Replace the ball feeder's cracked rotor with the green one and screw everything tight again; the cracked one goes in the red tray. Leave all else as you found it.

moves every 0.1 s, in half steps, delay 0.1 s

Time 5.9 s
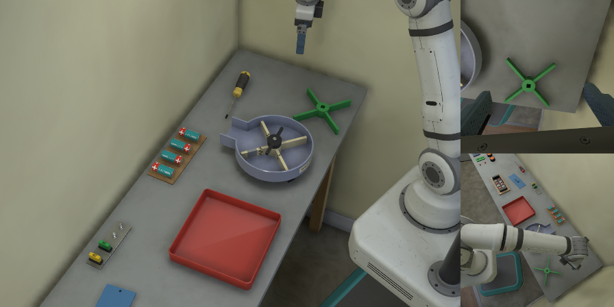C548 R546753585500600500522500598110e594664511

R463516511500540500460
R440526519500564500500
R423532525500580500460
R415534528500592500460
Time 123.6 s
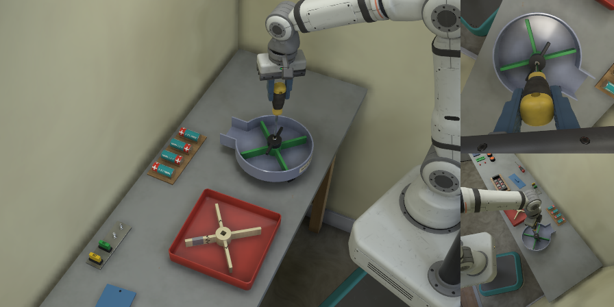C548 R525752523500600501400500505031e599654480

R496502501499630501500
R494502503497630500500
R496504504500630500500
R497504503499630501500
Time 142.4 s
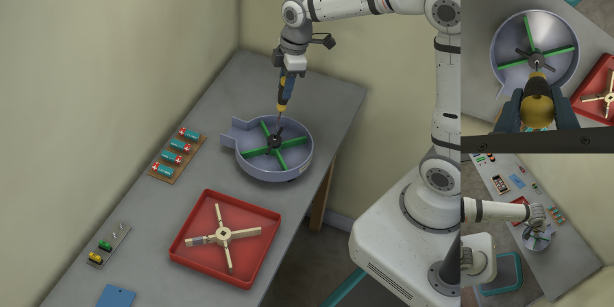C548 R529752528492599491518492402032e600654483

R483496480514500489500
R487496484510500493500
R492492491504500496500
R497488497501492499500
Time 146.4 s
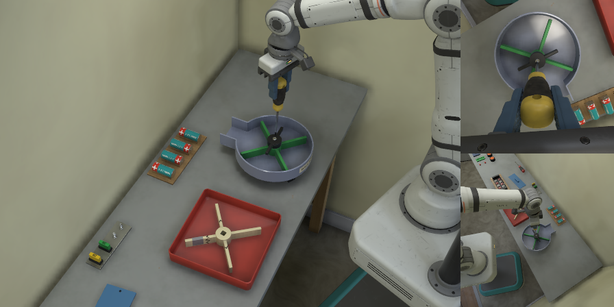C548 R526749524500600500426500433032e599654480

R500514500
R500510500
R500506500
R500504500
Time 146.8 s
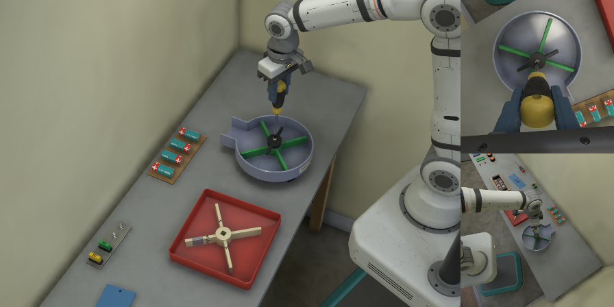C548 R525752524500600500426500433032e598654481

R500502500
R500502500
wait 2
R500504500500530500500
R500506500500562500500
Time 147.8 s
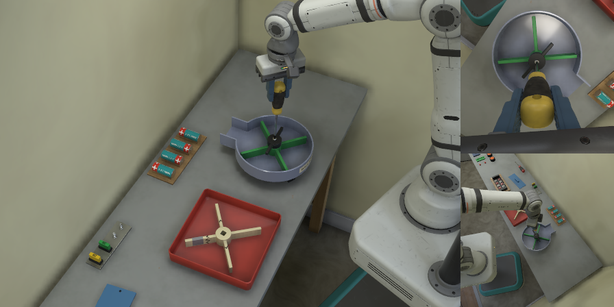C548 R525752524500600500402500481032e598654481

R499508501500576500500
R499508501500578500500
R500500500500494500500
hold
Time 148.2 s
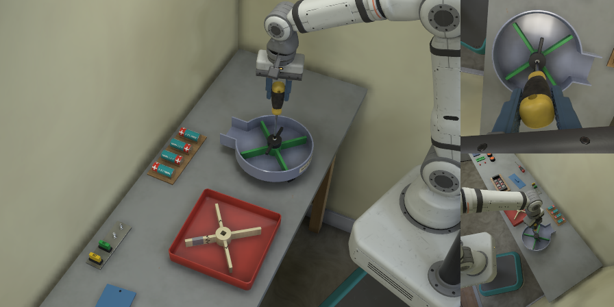C548 R525753524500600501404500527034e598654481

hold
hold
hold
R499502501500504500500
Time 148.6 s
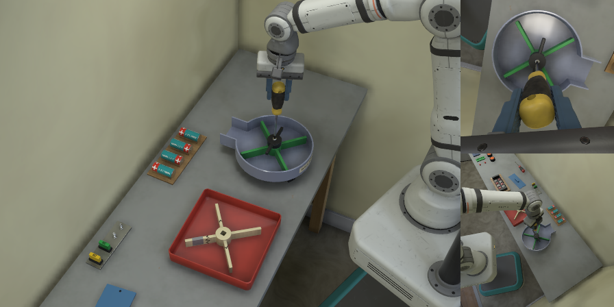C548 R525753524500600501400500509033e598654481

R500504503497510500500
R500506503497514500500
R500506500499516501500
R499508499500518500500
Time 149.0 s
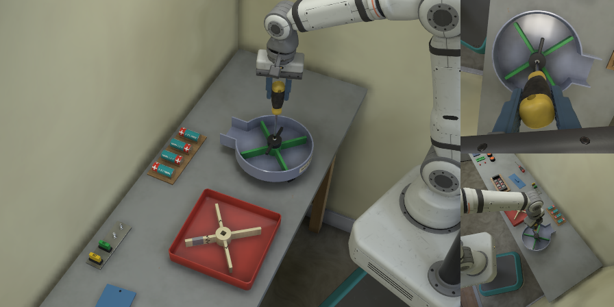C548 R525753524500600500401500517033e598654482

R499508499500518500500
R500508500500518500500
R500508500500518500500
R500508500500520500500
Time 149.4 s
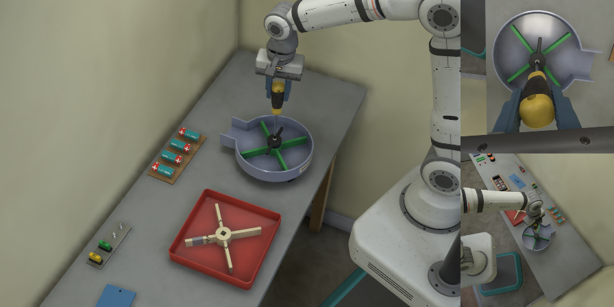C548 R525753524500600500404500527033e598654481

R500508500500522500500
R500508500499520501500
R500508500499516501500
R500506500500512500500
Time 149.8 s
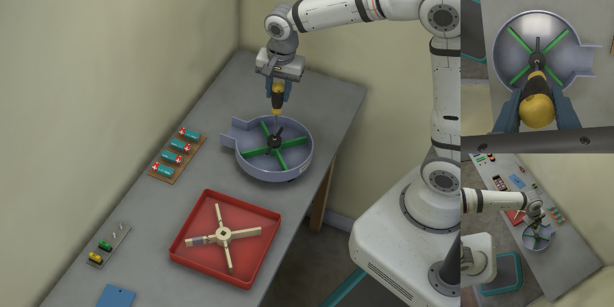C548 R525753524500600500406500535033e598654482

R500506500500512500500
R500506500500512500500
R500506500499512501500
R500506500500512500500
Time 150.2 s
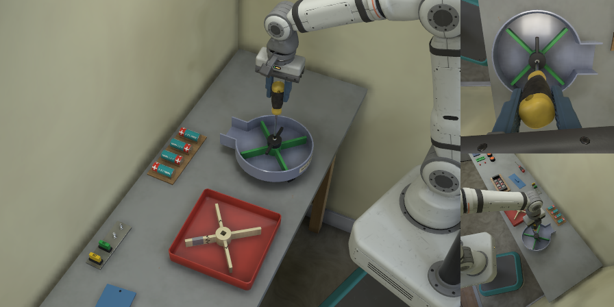C548 R525753524500600500408500539033e598654481

R500506500500512500500
R500506500500512500500
R500506500500512500500
R500506500500512500500
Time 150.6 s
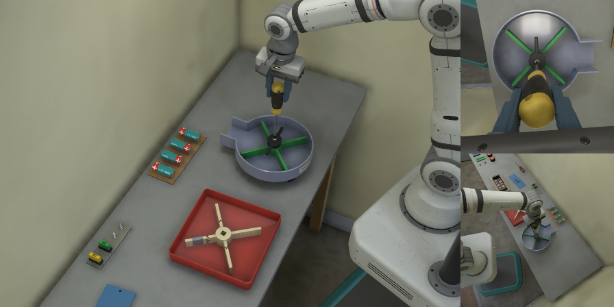C548 R525753524500600500409500542033e598654481

R500506500500512500500
hold
hold
R500504500499492501500
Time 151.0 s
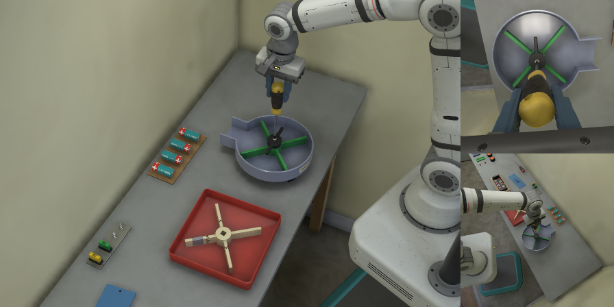C548 R525753524500600500411500545033e598654481

R500498500499480501500
R499490499500476500500
R499478501500482500500
R491462514496492501500
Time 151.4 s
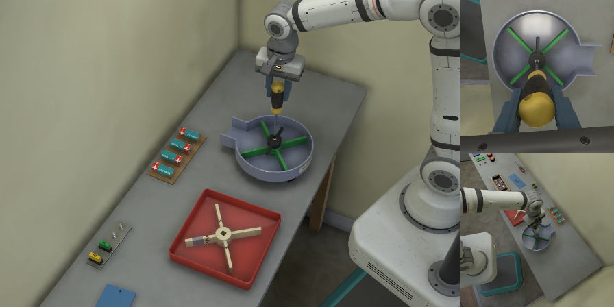C548 R525751524500600500405500532033e598654481

R483456537492498503500
R463472571486500506500
R447494600480500506500
R437510618476502507500
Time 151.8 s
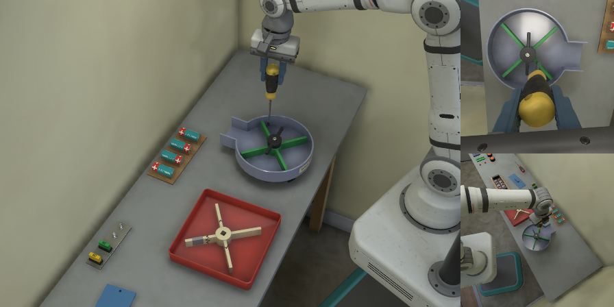C548 R519745537497600491405500531033e591658490

R436514623477502508500
R437512621476502510500
R437510618476500510500
R440518616477500508500
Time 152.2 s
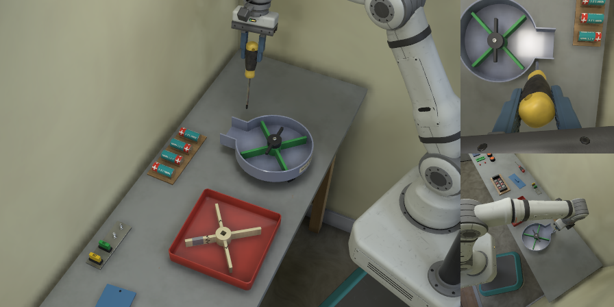C548 R506747561492596473405501532033e576674513

R443522607480500508500
R454550585484502507500
R467588561489502506500
R481614532
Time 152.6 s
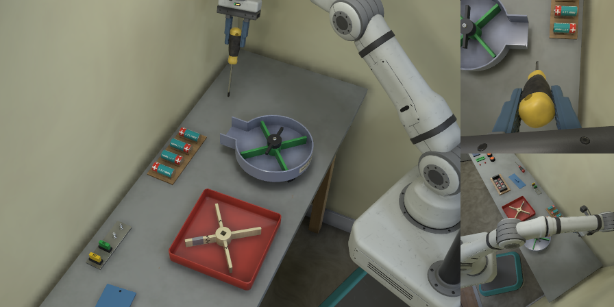C548 R497758579488592462405500532033e565698532

R493616513499500501500
R499594501
R500566497
R501534499
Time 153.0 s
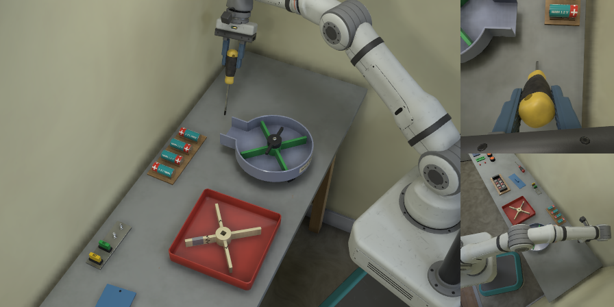C548 R495777581487591461405500532033e563705535

R501512499
hold
hold
R503506508504502499504
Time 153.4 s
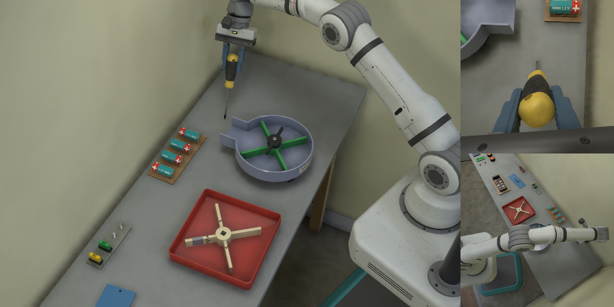C548 R495779581487591461405500532033e563706535

R508512520507502496500
R513520533511502494500
R514526537514500494500
R514532540516500493504
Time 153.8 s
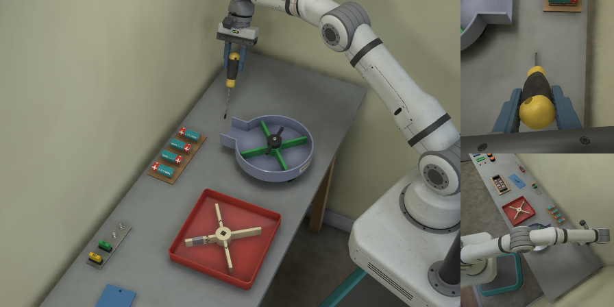C548 R497781586488593466406500533034e563708537

R515536541516500493500
R517540543517500494500
R517542543516500496500
R517546540517500494500
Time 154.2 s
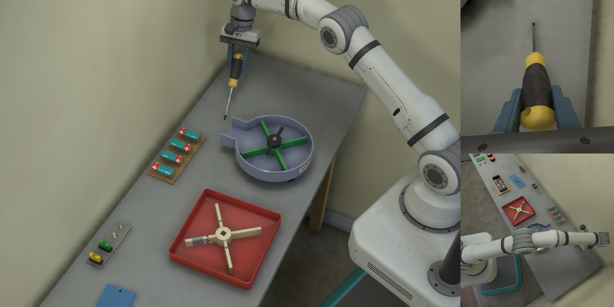C548 R501789594491597476406500533033e563712539

R514552540517500494500
R514554534518500493500
R513554530517500494500
R508552525517500494500
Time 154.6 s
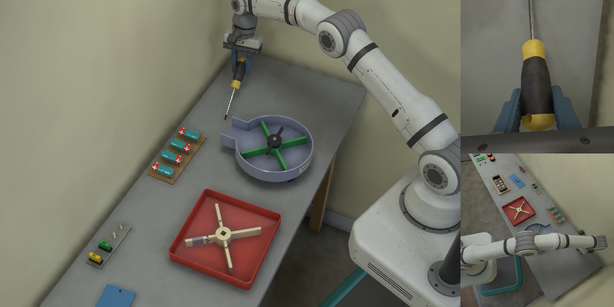C548 R503800602495599486406500533033e563716540

R507552521517500494500
R506548517514498494500
R506544511513500496500
R504536510510500496500
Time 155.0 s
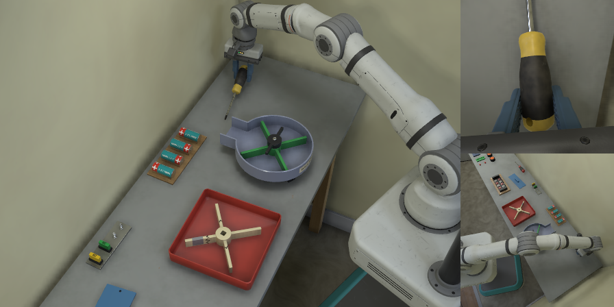C548 R505810605499600496406500533033e561719541

R503528506508500497500
hold
R500506500
R500500500
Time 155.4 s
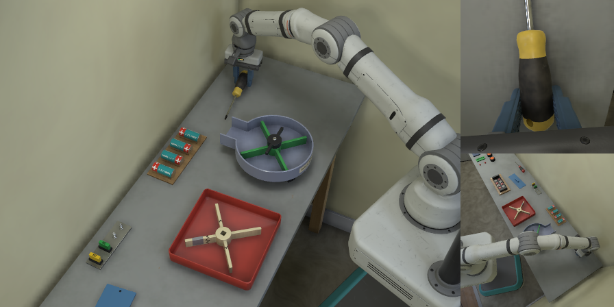C548 R505814606500600499406500533033e560720541

R500500500503500500504
hold
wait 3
R500500500500500500513
hold
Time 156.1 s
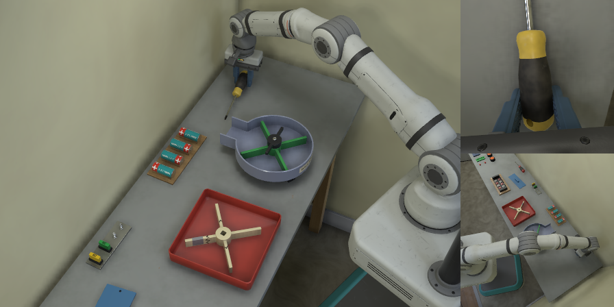C548 R505814606500600500406500533033e560720541

hold
hold
hold
hold
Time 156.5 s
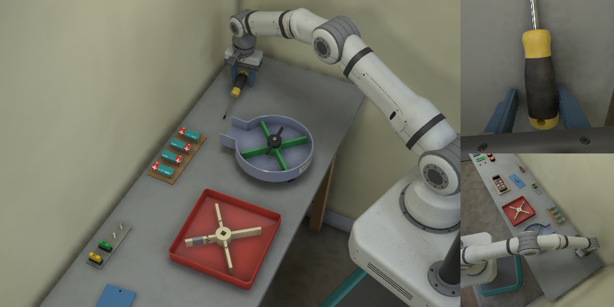C548 R505814606500600500406500533046e560720541

hold
hold
R500474500500500500512
R500448500
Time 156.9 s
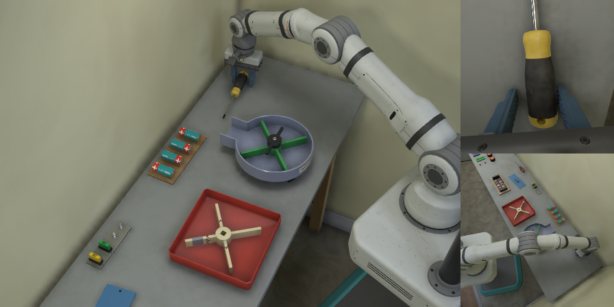C548 R505813606500600500406500533046e561719540

R503412497
R507396493
R517382480
R530386465
